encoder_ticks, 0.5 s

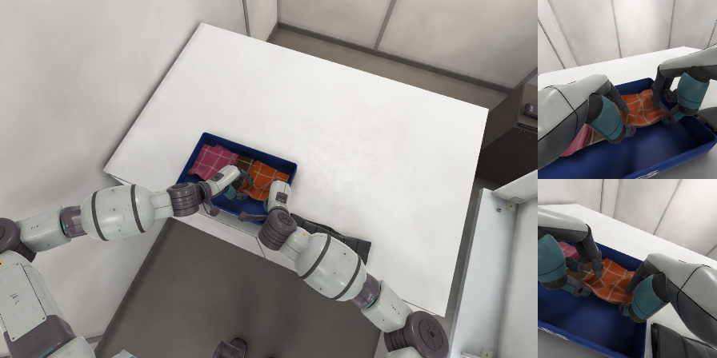R joints 88 20 -76 110 24 -80 82, 683 175 844, 5 26 -96, 99 8 8, 12, tips 21 36 153, 23 82 155, 9 54 90. L joints 84 76 -75 122 36 -35 80, 673 268 854, 17 -42 -89, -99 -7 -15, 13, tips 21 -36 153, 23 -85 156, 9 -54 91. Torso joints 408. Base. Camera 419 6 1847, 30 20 -93, 45 -89 -4
3044,2273,1187,3296,2324,1140,2984,12,21,36,153,23,82,155,9,54,90,2998,2909,1198,3441,2454,1653,2964,13,21,-36,153,23,-85,156,9,-54,91,408,0,0,2048

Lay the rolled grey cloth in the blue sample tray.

3045,2272,1191,3295,2337,1133,2981,13,22,34,153,23,82,155,8,54,92,3001,2909,1196,3444,2470,1646,2956,13,21,-34,153,23,-82,155,9,-54,93,408,0,0,2048
